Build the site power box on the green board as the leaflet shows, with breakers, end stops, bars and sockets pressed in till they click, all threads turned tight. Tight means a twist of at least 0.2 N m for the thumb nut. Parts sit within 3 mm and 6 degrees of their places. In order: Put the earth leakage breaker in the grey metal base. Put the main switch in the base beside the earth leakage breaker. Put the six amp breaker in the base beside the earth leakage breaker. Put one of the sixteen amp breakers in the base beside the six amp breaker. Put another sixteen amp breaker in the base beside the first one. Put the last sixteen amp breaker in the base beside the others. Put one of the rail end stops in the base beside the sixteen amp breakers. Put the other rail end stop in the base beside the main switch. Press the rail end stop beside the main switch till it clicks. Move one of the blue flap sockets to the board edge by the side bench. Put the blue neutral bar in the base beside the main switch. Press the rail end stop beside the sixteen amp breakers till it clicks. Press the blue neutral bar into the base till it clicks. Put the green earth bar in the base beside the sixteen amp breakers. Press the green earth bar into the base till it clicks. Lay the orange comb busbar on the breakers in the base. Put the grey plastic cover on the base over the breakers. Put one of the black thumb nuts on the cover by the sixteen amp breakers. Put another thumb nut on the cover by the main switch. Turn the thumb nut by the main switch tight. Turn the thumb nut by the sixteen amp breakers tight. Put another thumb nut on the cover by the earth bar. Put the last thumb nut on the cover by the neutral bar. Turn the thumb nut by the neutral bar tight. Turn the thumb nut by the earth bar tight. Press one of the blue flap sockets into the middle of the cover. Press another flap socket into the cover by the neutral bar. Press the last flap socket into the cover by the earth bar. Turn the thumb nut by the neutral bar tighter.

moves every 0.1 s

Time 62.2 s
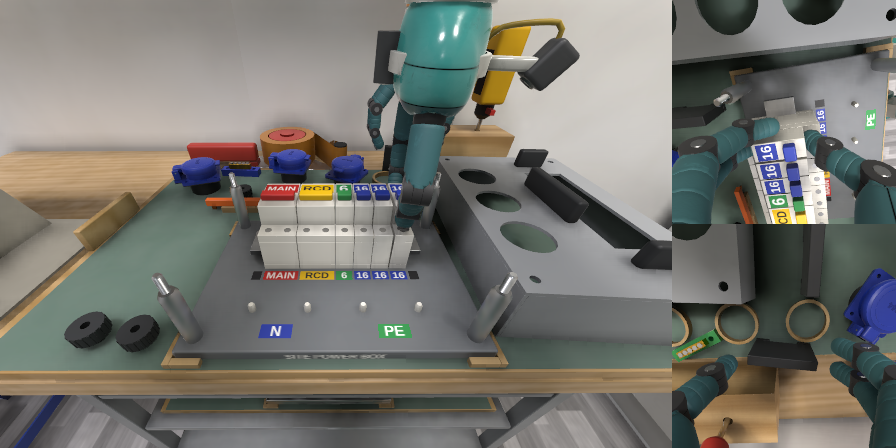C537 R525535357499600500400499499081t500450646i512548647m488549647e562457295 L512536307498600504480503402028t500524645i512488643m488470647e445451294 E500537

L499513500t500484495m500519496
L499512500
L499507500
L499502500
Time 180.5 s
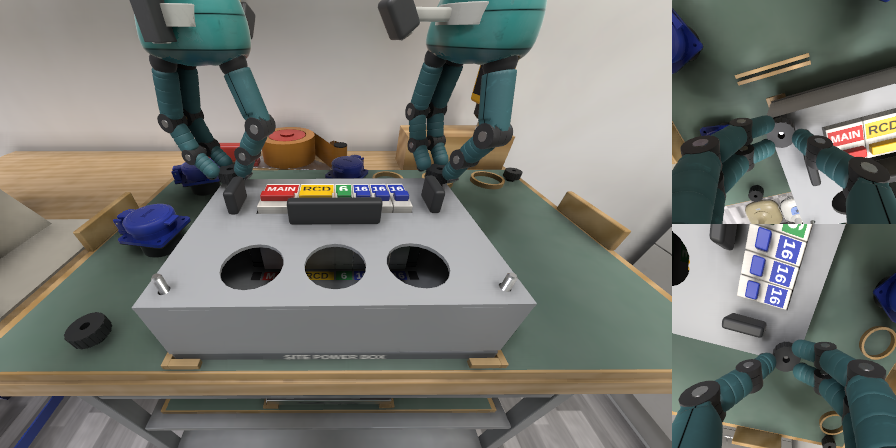C537 R524528316500600501477499597013t500485646i512515647m488515647e581434285 L467530315499600499591500459014t500516645i512484647m488485647e407441286 E500537

R499503500499557501500i500499500e491490499 L499502500500557499500i500507498
R499503500500557500500m500496499 L499502500500557500500m500502500
R500503500500557500500 L500502500500557500500i500508498
R500503500500557500500m500496499e490491499 L500502500500557500500t500496499i500508497
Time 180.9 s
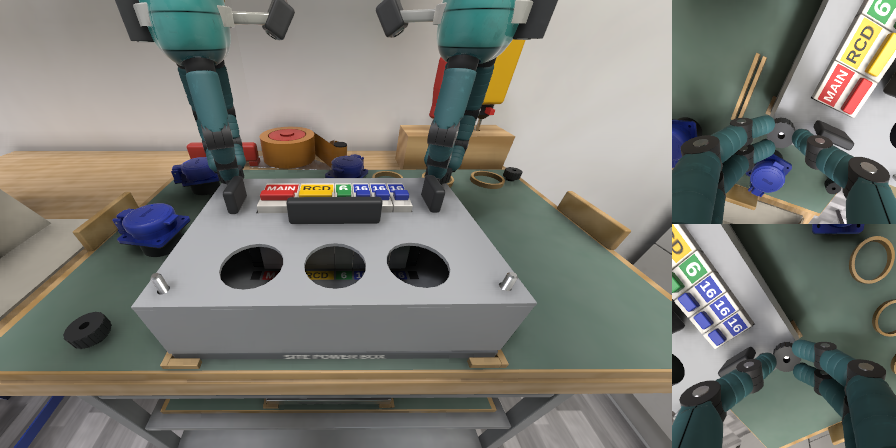C537 R523528316499600500558500582013t500485646i512515647m488515647e578430284 L467530315499600499529499404014t500516646i512484647m488485647e405443286 E500537

R500503500500557500500 L500502500500557500500m500503499
R500503501500557500500i500498500m500495499e487489498 L499502500500558500500i500508497e497505500
R500503501500557500500t500502499 L499502500500557500500i500508497
R501503501500558500500i500498499e484487497 L500502500500557500500t500495499i500509497
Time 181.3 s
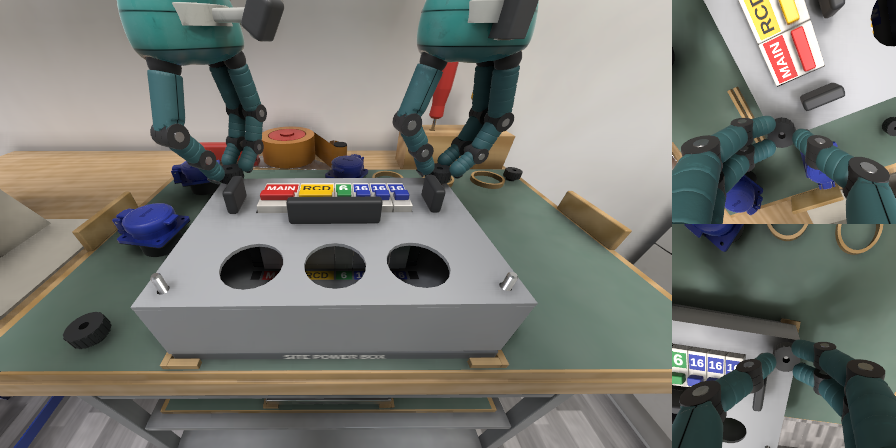C537 R523528316500600501599500511013t500484646i512515647m488515647e573425283 L467530315499600500448499415014t500516646i512485647m488485647e404446286 E500537

R501503501500554501500m500495498 L500502500499554500500
R500503500500534500500 L500502500499534500500m500503500
R500503500500512500500t500503499 L500502500500512500500
Lt500494498i500509497
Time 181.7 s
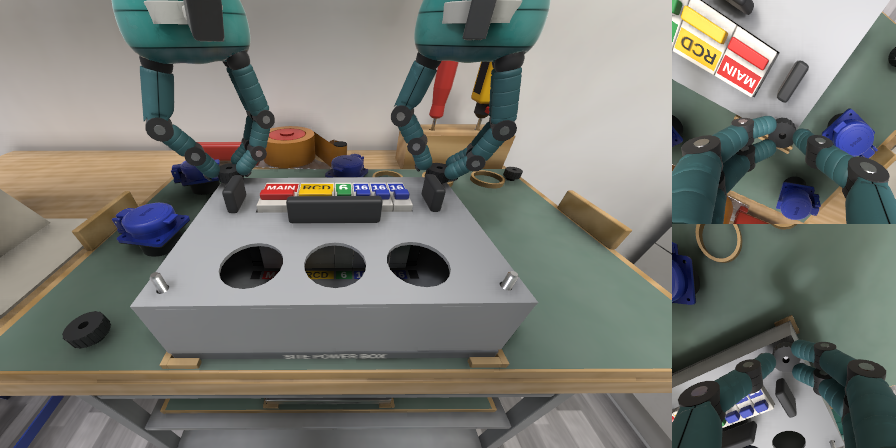C537 R523528317499600501592501462013t500484646i512515647m488515647e569422282 L467530316499600500413499450014t500517646i512485647m488486647e403447286 E500537

hold
R500502500 L500501499
R500498500499498500500m500495498 L500498499500498500500
R500494500499492500500t500498500i500503500m500500499 L500494500500492500500t500497498i500505498m500498499
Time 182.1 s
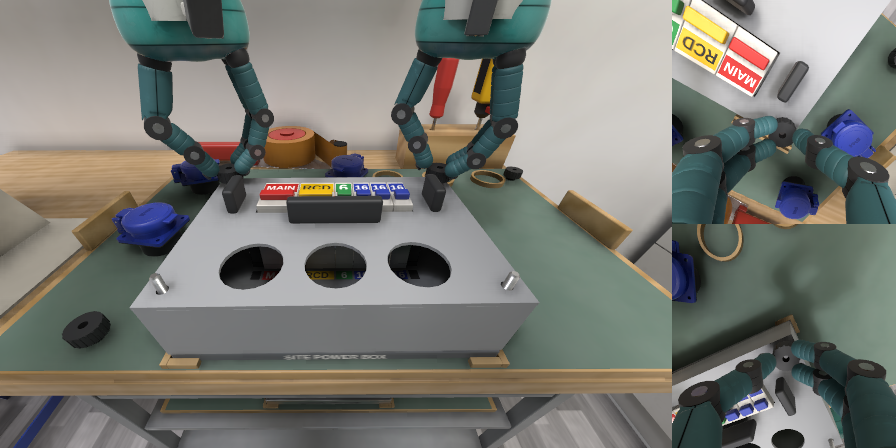C537 R523527316499600500594501465011t500485645i512514646m488513646e569422282 L467529315499600499415499448012t500516646i512487646m488486647e403447286 E500537

R500494500500475500500t500494499i500507500m500504499 L500493500500473500500t500502498i500499498m500493499e502491498
R500496499501457500500t500492500m500507500 L500496500500454500500t500505499i500495499m500492499e503490498
R500500498500448500500m500507501 L501499499500446500500t500508501i500491501m500494500e503493499
R500502499499446500500m500505501 L500501500500444500500i500492502
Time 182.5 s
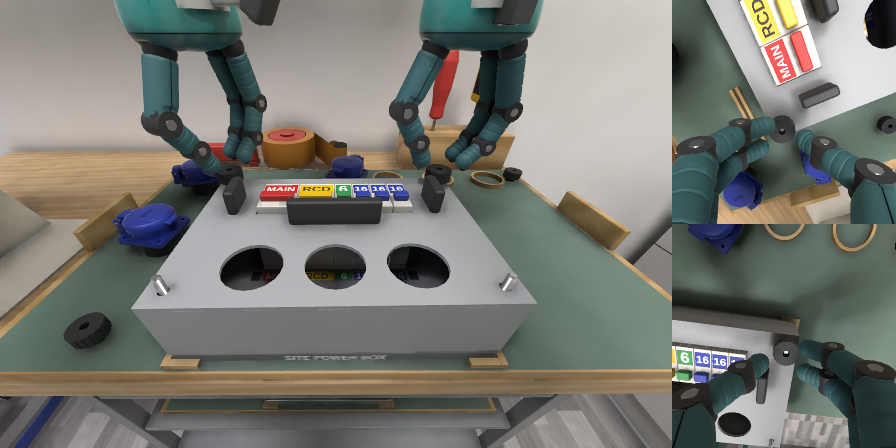C537 R523526316499600500596501529025t500478645i512521647m488519646e574425283 L467528315499600500467499406021t500520645i512483645m488479646e404444285 E500537

R501501500500447500500e511511503 L501501501500444500500t500504501
R501500499500446500500 L501501500500444500500i500497501e504493500
R500500499500446500500 L501500499500444500500
R500500500500446500500 L501499500500443500500
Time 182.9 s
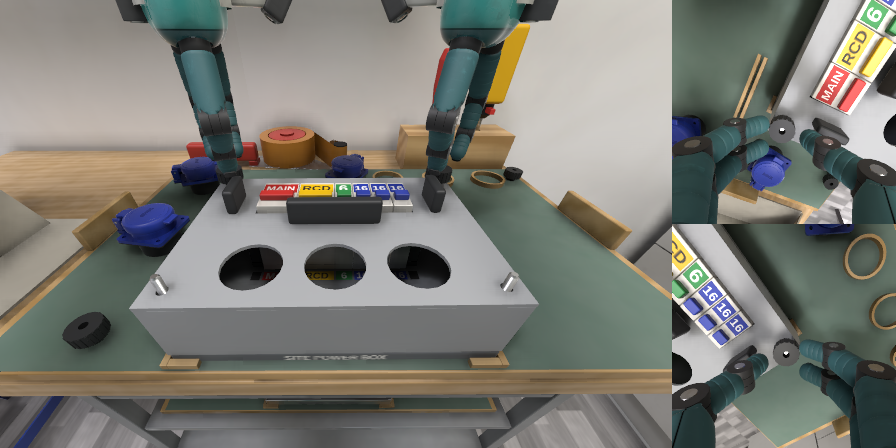C537 R523526316499600500544500590026t500478645i512521647m488521646e579429284 L467527315499600499549500413026t500522645i512479646m488479646e405441285 E500537

R501502499500446500500e507510502 L501501501500444499500e504493499
R501501500500446500500 L501501501500444499500
R501500500500447500500 L500500501500444500500
R501501500500447500500e506509502 L500501501500444500500e506492500
